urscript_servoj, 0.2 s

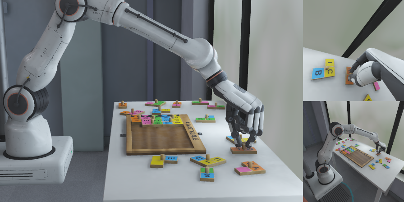R joints 16 24 92 -20 32 9, 738 -188 34, 0 1 -100, 91 -42 0, 0, tips 21 53 177, 27 82 179, 5 62 105, -14 57 94, -30 56 85. Torso joints 304. Base. Camera 384 -1474 448, 6 97 -22, 100 -6 0
servoj([0.2726, 0.4242, 1.6012, -0.3407, 0.5600, 0.1654])
rq_move(255)
set_thumb([0.021, 0.053, 0.177])
set_index([0.027, 0.082, 0.179])
set_middle([0.005, 0.062, 0.105])
set_ring([-0.014, 0.057, 0.094])
set_little([-0.030, 0.056, 0.085])
set_torso([0.304])
set_base([0.000, 0.000, 0.0000])

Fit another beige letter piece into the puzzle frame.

set_thumb([0.021, 0.057, 0.175])
set_index([0.026, 0.079, 0.177])
set_middle([0.006, 0.062, 0.103])
set_ring([-0.014, 0.057, 0.092])
set_little([-0.030, 0.056, 0.084])
